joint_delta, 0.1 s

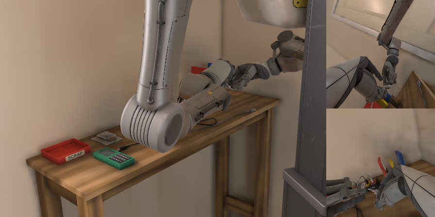R joints 18 13 -12 86 69 -60 12, 620 -59 99, -25 82 -52, 96 28 -3, 0, tips 18 39 122, 19 61 124, 7 49 68, -11 46 61. L joints 4 12 -41 93 -3 3 -8, 583 -29 126, 75 -38 -54, -22 64 -74, 15, tips 15 -29 134, 17 -72 136, 7 -47 81, -11 -43 72. Torso joints 835. Base. Camera -574 415 449, 93 -18 -31, -21 -98 -4

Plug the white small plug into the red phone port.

R494493507500522499498501t500504498i501496498m500500500r500500501 L500500500500500500500501t501500500i500500500m500500500r500500500 B500500500
